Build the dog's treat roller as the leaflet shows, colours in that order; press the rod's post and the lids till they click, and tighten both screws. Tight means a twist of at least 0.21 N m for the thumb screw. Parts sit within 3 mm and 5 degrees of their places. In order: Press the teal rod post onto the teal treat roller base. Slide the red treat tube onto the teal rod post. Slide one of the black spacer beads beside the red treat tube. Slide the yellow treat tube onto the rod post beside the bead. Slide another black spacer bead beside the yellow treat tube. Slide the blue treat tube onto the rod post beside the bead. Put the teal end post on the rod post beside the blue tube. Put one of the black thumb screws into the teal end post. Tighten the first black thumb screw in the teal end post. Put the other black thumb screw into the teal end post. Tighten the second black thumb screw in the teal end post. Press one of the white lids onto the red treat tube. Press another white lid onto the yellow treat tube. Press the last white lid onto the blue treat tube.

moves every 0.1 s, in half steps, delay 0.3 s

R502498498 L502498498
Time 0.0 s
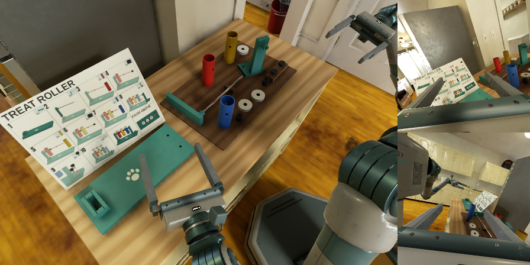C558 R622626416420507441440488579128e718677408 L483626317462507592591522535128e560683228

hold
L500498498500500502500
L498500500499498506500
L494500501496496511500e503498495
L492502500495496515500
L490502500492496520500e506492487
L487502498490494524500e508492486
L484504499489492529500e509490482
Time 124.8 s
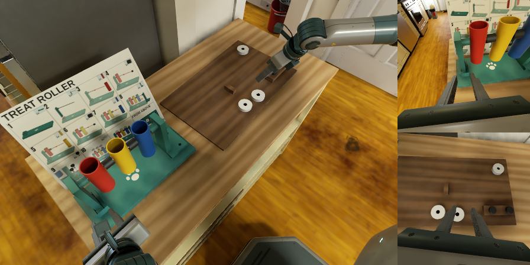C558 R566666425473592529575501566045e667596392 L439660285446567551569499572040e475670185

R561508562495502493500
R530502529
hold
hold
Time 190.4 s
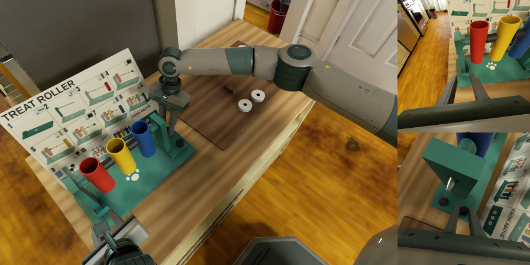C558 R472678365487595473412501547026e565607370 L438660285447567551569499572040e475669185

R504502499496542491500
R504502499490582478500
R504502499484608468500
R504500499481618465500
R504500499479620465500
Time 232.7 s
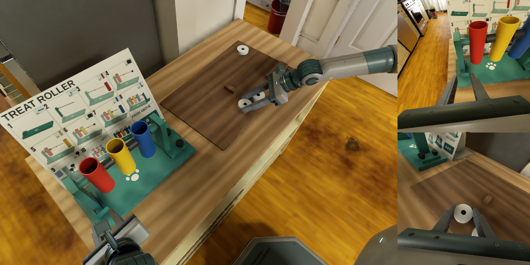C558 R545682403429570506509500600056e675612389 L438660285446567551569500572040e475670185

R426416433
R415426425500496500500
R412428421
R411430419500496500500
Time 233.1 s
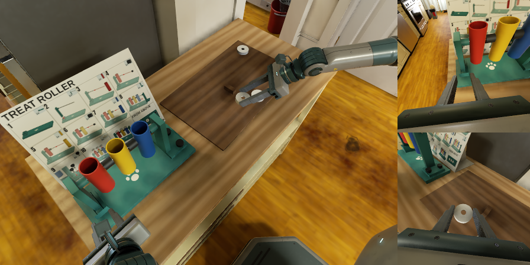C558 R539668397429570506508500600056e673609390 L439660285446567551569500572040e475670185

R413428419e392480520
R411430419500496502500e391478516
R411430419e384470512
R413430419e379472505
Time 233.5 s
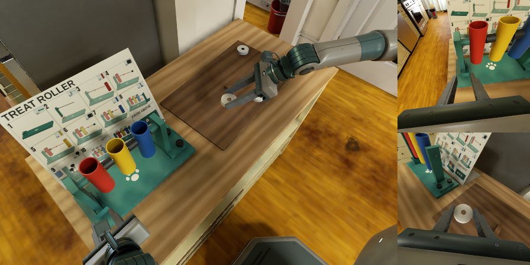C558 R521654382429570504506500600056e653606395 L438660285446567551569500573040e475670185

R414430421500496500500e380470500
R414428421e378462492
R414430421500496500500
R411430419
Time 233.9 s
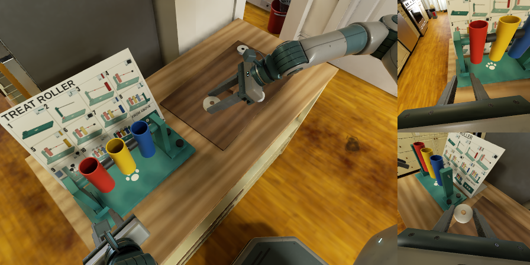C558 R507644369429570503505500600056e638602397 L438660285446567551569500573040e475670185

R411434419500498502500
R409444415500496502500
R407452416e378468458
R404464412500496500500e377470450
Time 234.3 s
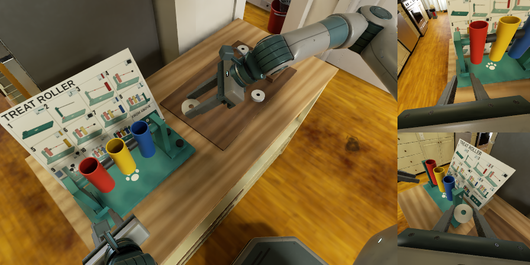C558 R491631355429570502503500600056e616595395 L438660285446567551569499573040e475670185

R404474410e379474443
R403488408500496502500e385486438
R401498409e388498434
R402506411500496502500
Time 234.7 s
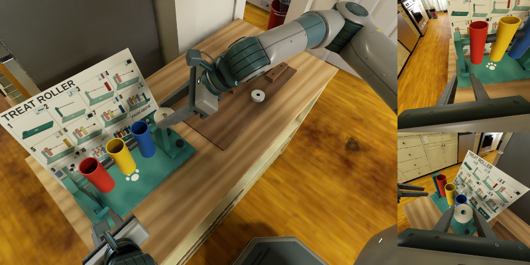C558 R474624340429570500501500600056e594589388 L438660285446567551569499573040e475670185

R402512411
R404514412
R409514415500498502500
R438508442
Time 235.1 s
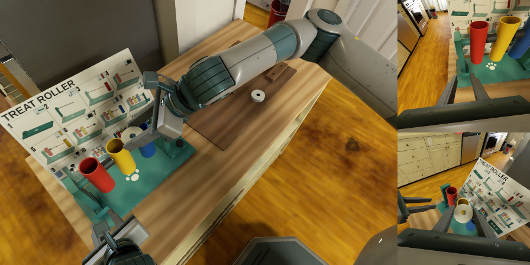C558 R453624322429571499498500600056e569587373 L438660285446567551569499573040e475669185

R472504473
hold
hold
hold
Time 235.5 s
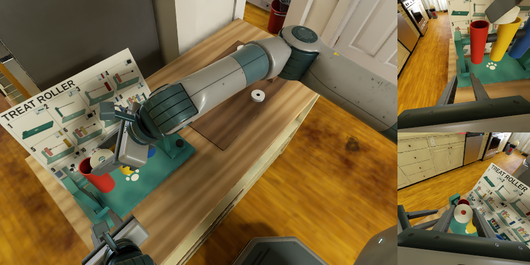C558 R440626310429571498498500600056e557589362 L438660284446567551569499573040e475669185

hold
hold
R482500499
R464502501
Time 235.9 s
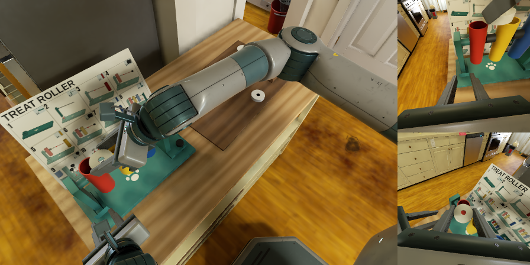C558 R440626311429570498498500600056e557589362 L438660285446567551569499572040e475669185

R449506499
R451508499
R465514498
R484518499
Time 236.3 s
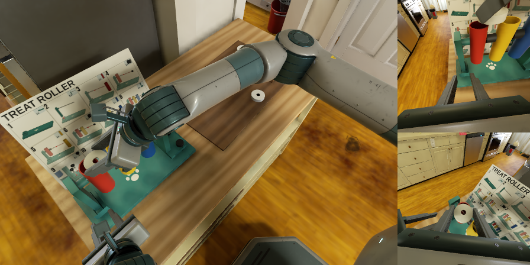C558 R435627311429570498497500600056e554590358 L438660285446567551569499573040e475669185

R496514501
R502504502500500500500
hold
hold
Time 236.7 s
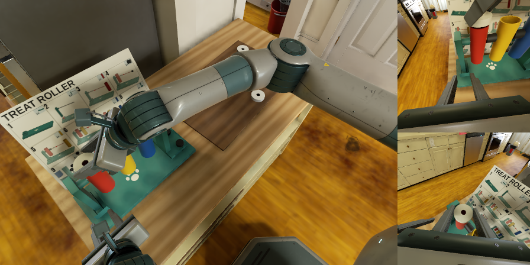C558 R430630310429570498498500600056e551591355 L438660285446567551569499572040e475669185

R502498500
hold
R504502501
R504504501500500502500
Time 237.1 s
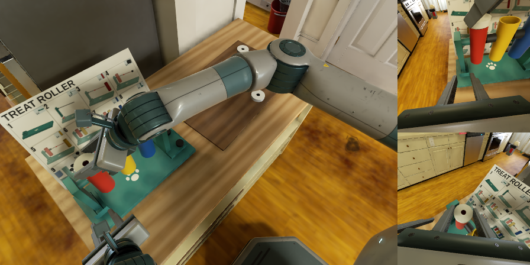C558 R430631310429570498497500600056e551592355 L438660285446567552569499572040e475669185

R504508501
R504508501
R504510501
R504508501e500504500
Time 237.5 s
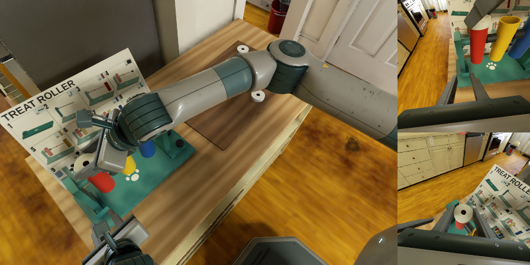C558 R430631310429570498497500600056e551592355 L438660285446567551569499572040e475669185

Re500498498
Le498502502
hold
hold
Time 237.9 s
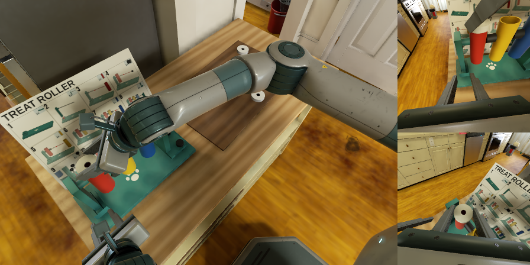C558 R430633311429570498497500600056e551594355 L438660285446567552569499572040e475669185

R504500499
hold
hold
R504498501
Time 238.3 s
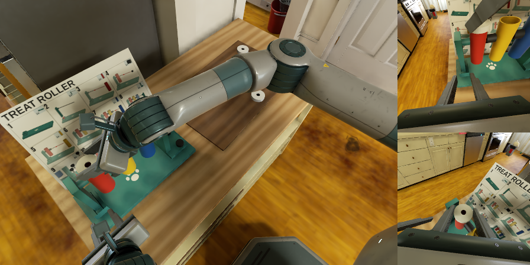C558 R430634311429570498498500600056e551592355 L438660285446567551569499572040e475670185

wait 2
R504502501
R504508501
R504514501
R504516501
R504520501
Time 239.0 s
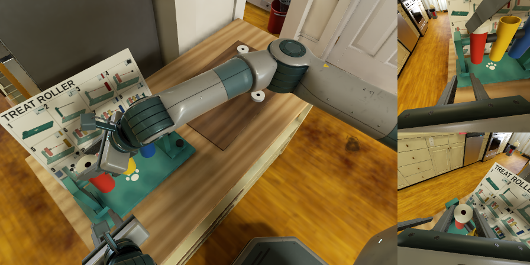C558 R430634311428570498497500600056e551593356 L438660285446567551569499572040e475670185

hold
hold
R504520501
R504522501
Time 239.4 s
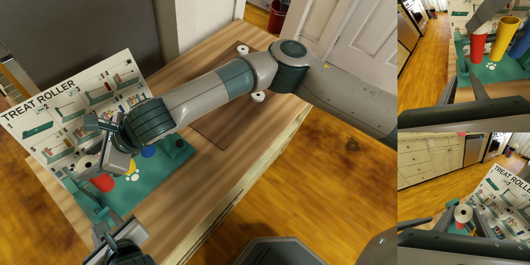C558 R430634311427569498497500600056e552593356 L438660284446567552569499572040e475670185

hold
hold
hold
R504512501
R504502501
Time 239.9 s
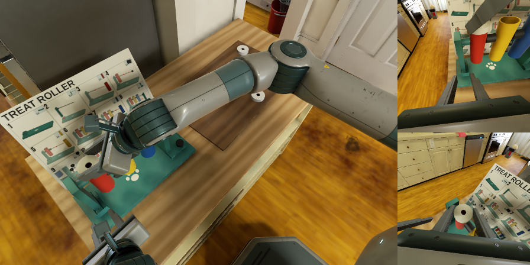C558 R430634311427568498497500600056e552594356 L438660285446567552569499572040e475670185

R505500503
hold
R504500501
hold
hold
